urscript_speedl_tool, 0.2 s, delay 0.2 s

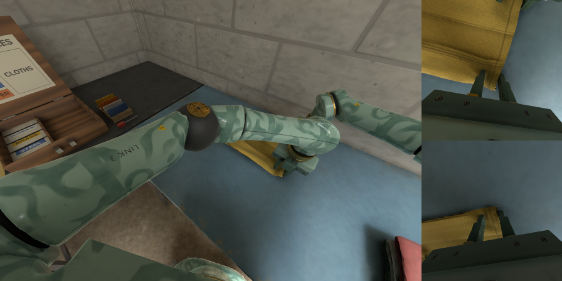R 339 464 370, -7 100 5, 76 8 -65, 30. L 251 463 267, 0 99 12, 77 8 -63, 28. Base. Camera 1298, 0 76 66, 100 0 0

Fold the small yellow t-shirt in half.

speedl(in_tool([0.000, 0.000, 0.002, 0.02, 0.01, 0.00]), a=5) # right
rq_move(208) # right
speedl(in_tool([0.000, 0.002, 0.001, -0.02, 0.00, 0.00]), a=5) # left
rq_move(206) # left
set_base([0.000, 0.000, 0.00])
